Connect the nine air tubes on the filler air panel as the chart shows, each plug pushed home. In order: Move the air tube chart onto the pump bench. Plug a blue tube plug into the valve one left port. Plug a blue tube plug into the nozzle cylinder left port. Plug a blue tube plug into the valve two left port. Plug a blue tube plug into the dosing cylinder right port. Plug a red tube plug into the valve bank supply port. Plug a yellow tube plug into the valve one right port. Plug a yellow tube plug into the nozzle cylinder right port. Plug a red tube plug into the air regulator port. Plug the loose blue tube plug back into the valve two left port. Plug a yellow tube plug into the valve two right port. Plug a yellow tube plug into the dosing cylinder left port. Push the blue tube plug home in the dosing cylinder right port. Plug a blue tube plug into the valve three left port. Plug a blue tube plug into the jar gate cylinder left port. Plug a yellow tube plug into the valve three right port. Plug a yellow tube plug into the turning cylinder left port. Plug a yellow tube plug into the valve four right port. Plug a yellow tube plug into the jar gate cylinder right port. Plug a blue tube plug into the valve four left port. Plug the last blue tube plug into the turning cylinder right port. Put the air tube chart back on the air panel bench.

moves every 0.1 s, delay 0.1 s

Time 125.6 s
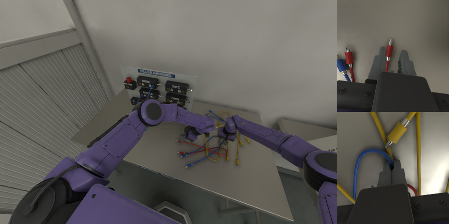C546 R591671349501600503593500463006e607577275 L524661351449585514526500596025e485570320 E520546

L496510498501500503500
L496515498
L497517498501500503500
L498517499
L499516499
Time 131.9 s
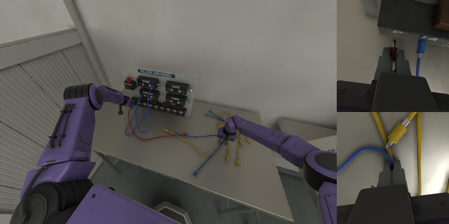C546 R591671349501600503593500463006e607577275 L428656422516585551595500470013e432559328 E520546

hold
hold
hold
L500500500
hold
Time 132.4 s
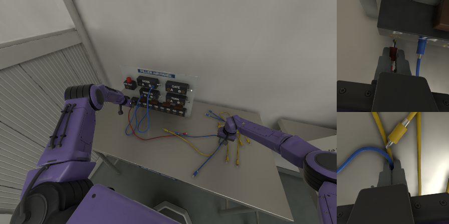C546 R591671349501600503593500463006e607577275 L428656422516585551595500470013e433560328 E520546

hold
L500500503501500499500
L500500506
L501500509
L503500510501501500500
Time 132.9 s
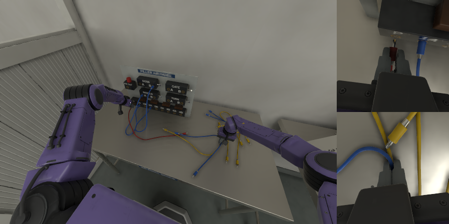C546 R591671349501600503593500463006e607577275 L428656422516584551595500470013e432560328 E520546

L505500511
L505500511
L505500514
L504501516
L505501516
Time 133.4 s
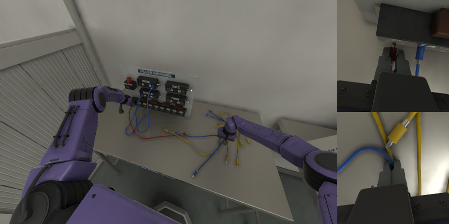C546 R591671349501600503593500463006e607577276 L429656425517584551595500469013e433563329 E520546

L505500518
R501503501 L506501518
R501503502 L506500519
hold
R501503502499501500500 L504501514
